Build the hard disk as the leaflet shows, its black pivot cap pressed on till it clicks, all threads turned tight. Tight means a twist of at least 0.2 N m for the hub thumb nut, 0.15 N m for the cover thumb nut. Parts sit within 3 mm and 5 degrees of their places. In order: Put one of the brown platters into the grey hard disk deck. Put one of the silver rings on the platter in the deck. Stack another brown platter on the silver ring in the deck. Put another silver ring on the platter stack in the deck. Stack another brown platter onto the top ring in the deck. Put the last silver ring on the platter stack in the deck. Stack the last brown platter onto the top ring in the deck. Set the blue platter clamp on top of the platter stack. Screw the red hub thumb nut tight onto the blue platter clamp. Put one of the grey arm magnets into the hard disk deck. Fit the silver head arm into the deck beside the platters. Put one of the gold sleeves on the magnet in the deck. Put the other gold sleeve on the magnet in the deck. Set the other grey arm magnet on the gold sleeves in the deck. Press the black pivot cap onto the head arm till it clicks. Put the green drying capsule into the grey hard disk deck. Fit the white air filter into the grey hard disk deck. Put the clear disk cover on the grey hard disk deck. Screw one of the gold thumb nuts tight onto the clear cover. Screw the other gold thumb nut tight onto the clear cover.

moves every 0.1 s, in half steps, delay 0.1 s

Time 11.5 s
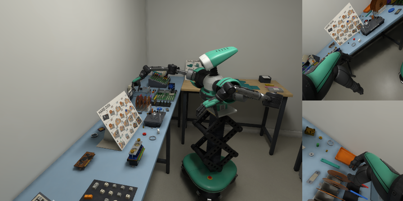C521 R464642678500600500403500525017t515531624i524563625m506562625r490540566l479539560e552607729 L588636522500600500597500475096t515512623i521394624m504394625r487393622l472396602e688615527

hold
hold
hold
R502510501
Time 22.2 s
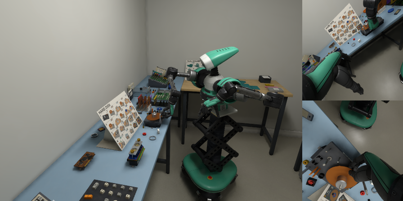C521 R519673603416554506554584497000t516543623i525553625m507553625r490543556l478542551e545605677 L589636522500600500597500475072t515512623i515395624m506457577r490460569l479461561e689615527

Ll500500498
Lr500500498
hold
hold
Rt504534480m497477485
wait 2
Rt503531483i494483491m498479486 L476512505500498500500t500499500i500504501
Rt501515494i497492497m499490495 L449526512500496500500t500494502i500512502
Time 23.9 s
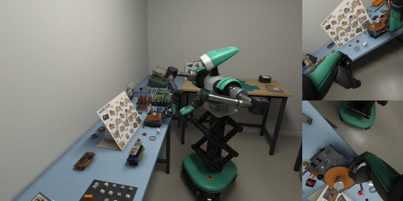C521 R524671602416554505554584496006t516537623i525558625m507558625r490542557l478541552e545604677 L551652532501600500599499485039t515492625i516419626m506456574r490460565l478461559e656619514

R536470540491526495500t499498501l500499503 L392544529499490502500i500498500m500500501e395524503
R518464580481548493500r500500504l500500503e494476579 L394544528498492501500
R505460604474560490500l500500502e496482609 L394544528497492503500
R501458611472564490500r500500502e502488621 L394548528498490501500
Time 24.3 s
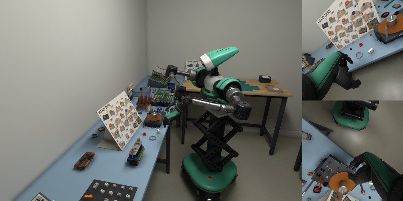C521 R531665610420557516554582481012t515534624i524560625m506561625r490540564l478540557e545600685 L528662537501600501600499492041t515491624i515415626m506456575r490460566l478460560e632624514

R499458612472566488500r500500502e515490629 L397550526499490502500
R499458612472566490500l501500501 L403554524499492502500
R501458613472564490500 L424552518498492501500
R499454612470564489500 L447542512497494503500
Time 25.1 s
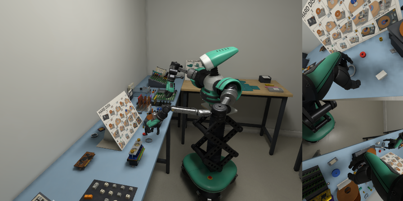C521 R533648659460582542512550414012t515533624i524560625m506561625r490540566l479540559e562603740 L499680545500600500600500501042t515492624i515414626m506456575r490460566l478460560e605633526

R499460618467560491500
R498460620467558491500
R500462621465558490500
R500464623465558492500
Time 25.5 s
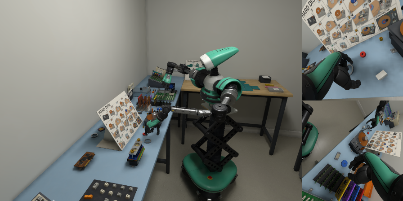C521 R534640684483593531475527407012t515533624i524560625m506561625r490540566l479540559e586615760 L499680545500600500600500501042t515492624i515414626m506456575r490460566l478460560e605633526

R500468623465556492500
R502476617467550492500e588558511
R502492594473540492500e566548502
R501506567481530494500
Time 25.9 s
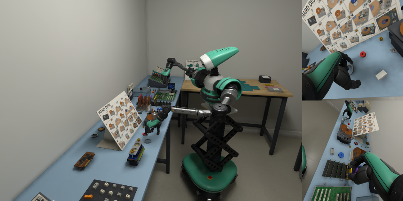C521 R535634708497600509441505420012t515533624i524560625m506561625r490540566l479540559e608627765 L499680545500600500600500501042t515492624i515414626m506456575r490460566l478460560e605633526

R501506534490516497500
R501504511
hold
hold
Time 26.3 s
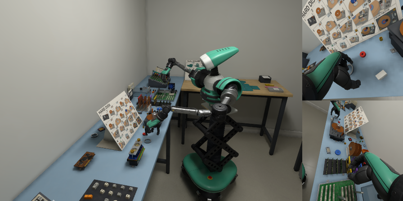C521 R536635717500600500430500428012t515533624i524560625m506561625r490540566l479540559e615631765 L499680545500600500600500501042t515492624i515414626m506456575r490460566l478460560e606633526

L497484497500492500500
L493470490500484500500
L478480475500476500500
L467500461500472500500
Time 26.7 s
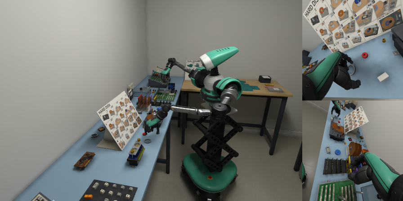C521 R536635717500600500430500428012t515533624i524560625m506561625r490540566l479540559e615631765 L498677544500600500600500507042t515492624i515414626m506456575r490460566l478460560e605632526

L466508461500474500500
L472506467498480501500
L485506481498488501500
L496508493
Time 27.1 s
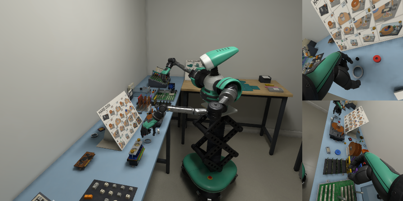C521 R536635717500600500430500428012t515533624i524560625m506561625r490540566l479540559e615631765 L491678536500600500597500525042t515492624i515414626m506456575r490460566l478460560e599632530

hold
L500502500500500500500
hold
hold
R500500500
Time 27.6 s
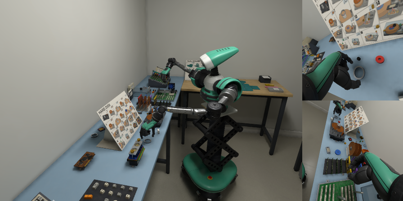C521 R536635717500600500430500428012t515533624i524560625m506561625r490540566l479540559e615631765 L490679535500600500596500527042t515492624i515414626m506456575r490460566l478460560e599632531

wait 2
L500522500
L498542499
L500542500
L500530500
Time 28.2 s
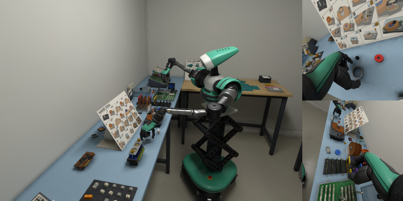C521 R536635717500600500430500428012t515533624i524560625m506561625r490540566l479540559e615631765 L490683535500600500596500527042t515492624i515414626m506456575r490460566l478460560e598634531

hold
L502508501
hold
hold
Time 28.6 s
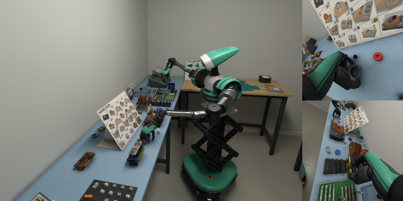C521 R536635717500600500430500428012t515533624i524560625m506561625r490540566l479540559e615631765 L490687535499600500596501527042t515492624i515415626m506456575r490460566l478460560e598635532

L500508500500500500500
L502508501499500502500i500499499
hold
hold
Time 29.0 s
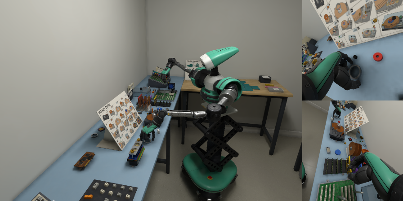C521 R536635717500600500430500428012t515533624i524560625m506561625r490540566l479540559e615631765 L490686535498600499596502527042t515492624i515414625m506456575r490460566l478460560e599635531

hold
L501506498501500498500t501496501i500505501
L501504498t501494501i500507501
hold
Lt500496500
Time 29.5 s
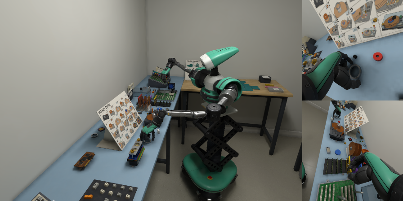C521 R536635717500600500430500428012t515533624i524560625m506561625r490540566l479540559e615631765 L490687535499600500596501527040t515491624i515416625m506456575r490460566l478460560e599635531

Li500505500
Li500505500
Lt500496500i500505500
Li500506500
Lt500496500i500506500
Lt500495500i500506500
Lt500497499i500504499
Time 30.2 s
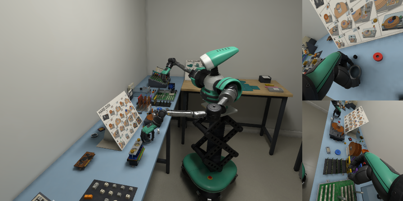C521 R536635717500600500430500428012t515533624i524560625m506561625r490540566l479540559e615631765 L490686535499600500596501527032t515488625i515424626m506456575r490460566l478460560e599635531

Lt500494499i501507498m500500497r500500497l501500498
Li501507499
Lt500493500i501507499m500500497r500500497l501500497
Lm500500497r500500497
Lm500500497r500500497l500500498
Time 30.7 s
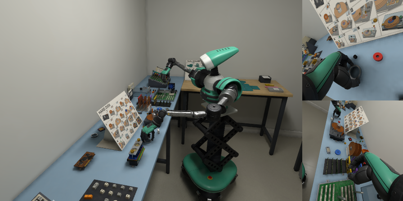C521 R536635717500600500430500428012t515533624i524560625m506561625r490540566l479540559e615631765 L490686535499600500596501527032t515487624i515425625m506456572r490460564l479460557e599635531

hold
Lm500500497r500499498l500500498
hold
L501502498
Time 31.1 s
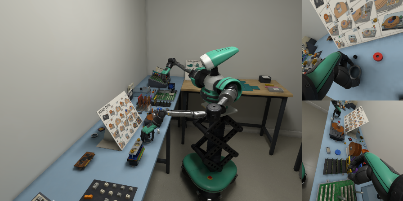C521 R536635717500600500430500428012t515533624i524560625m506561625r490540566l479540559e615631765 L490686535499600500596501527031t515487624i515425625m506456568r490459560l479460555e599635531

L501490498e501488496
L501474502
L502448513r499499499l500499499
L506428531500504500500
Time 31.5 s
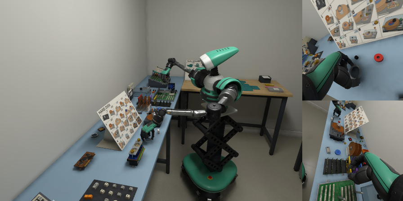C521 R535635717500600500430500428012t515533624i524560625m506561625r490540566l479540559e615631765 L490683535499600500596501527031t515487624i515425625m506456567r490459560l479460554e599633531

L511418557500506500500
L515420584500506500500
L519428601500508500500
L520438610501508498500e485474510
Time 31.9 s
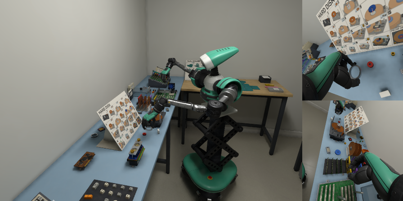C521 R536635717500600500430500428012t515533624i524560625m506561625r490540566l479540559e615631765 L493666549499600500597502523031t515487624i515425625m506456567r490458559l478459553e599629530

L521450614501508498500e479476517
L522460617501508498500e472484523
L523472621500508500500e469492528
L523482623500508500500e465490534
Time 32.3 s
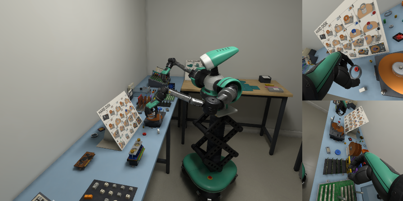C521 R536635717500600500430500428012t515533624i524560625m506561625r490540566l479540559e615631765 L498656574499600500599501517031t515487624i515425625m506456567r490458559l478459553e595624533

L523496621501508498500
L521510614502508499500
L518530589502506501500
L511542555500504500500
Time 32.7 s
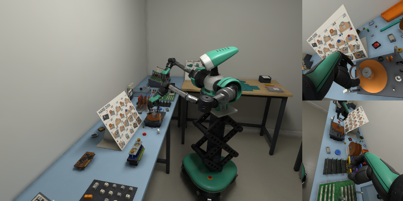C521 R536635717500600500430500428012t515533624i524560625m506561625r490540566l479540559e615631765 L502657599499600500599501511031t515487624i515425625m506456567r490458559l478459553e587624541

L505536526
L502520507
L502506501502502501500
hold
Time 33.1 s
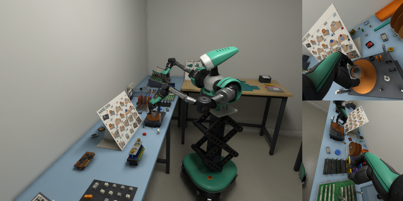C521 R536635717500600500430500428012t515533624i524560625m506561625r490540566l479540559e615631765 L503663604499600500599501510031t515487624i515425625m506456567r490458559l478459553e585627544

Lt501493499
hold
hold
hold
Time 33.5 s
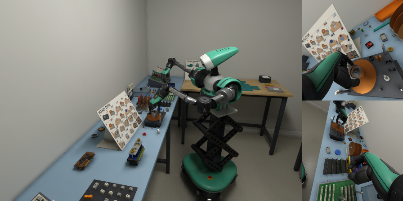C521 R536635717500600500430500428012t515533624i524560625m506561625r490540566l479540559e615631765 L503663604499600500600501510031t515487624i515425625m506456567r490458559l478459553e586627543

hold
L499502498
L497506497499500498500
L497508497
L498506499499500498500
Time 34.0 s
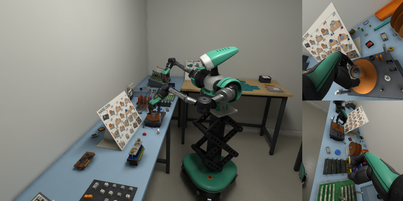C521 R536635717500600500430500428012t515533624i524560625m506561625r490540566l479540559e615631765 L503664604500600500600500510031t515487624i515425625m506456567r490458559l478459553e586627544

L500506500
L500506500
L501506498
L501506498
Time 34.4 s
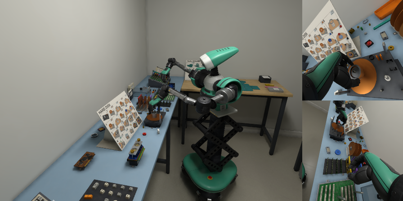C521 R536635717500600500430500428012t515533624i524560625m506561625r490540566l479540559e615631765 L503665604501600499600499510031t515487624i515425625m506456567r490458559l478459553e585628544

L500508500
L500510500
L500510500e501498498
L500510500
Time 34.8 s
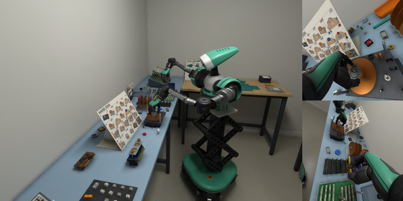C521 R536635717500600500430500428012t515533624i524560625m506561625r490540566l479540559e615631765 L503667604501600499600499510031t515487624i515425625m506456567r490458559l478459553e585629544

L500510500
L500510500
L500510500
L500510500
